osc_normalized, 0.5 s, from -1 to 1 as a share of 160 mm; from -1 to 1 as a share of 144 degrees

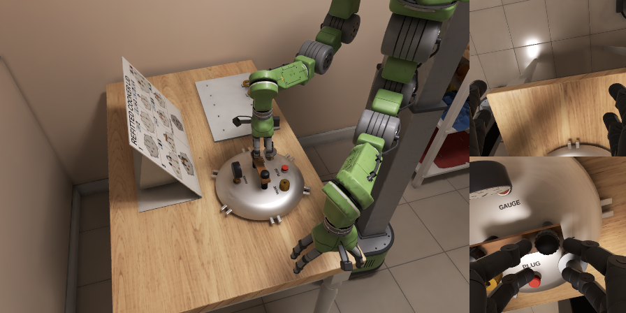R 423 117 895, 0 0 -100, -13 -99 0, 32, tips 18 -24 147, 18 24 146, -18 24 146, -18 -24 146. L 356 552 938, 0 -1 -100, 100 -8 0, 126, tips 18 74 147, 18 -74 147, -18 -74 147, -18 74 147. Base. Camera 613 937 1730, -8 -69 -72, -99 15 -3

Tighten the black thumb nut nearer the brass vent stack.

[0.036, -0.091, -0.035, 0.000, 0.001, 0.377, 0.48, 0.000, 0.000, 0.000, 0.000, 0.000, 0.000, 0.000, 0.000, 0.000, 0.000, 0.000, 0.000, 0.000, 0.000, 0.000, 0.000, 0.000, 0.000, -1.00, 0.000, 0.000, 0.000, 0.000, 0.000, 0.000, 0.000, 0.000, 0.000, 0.000, 0.000, 0.000, 0.000, 0.000, 0.000]
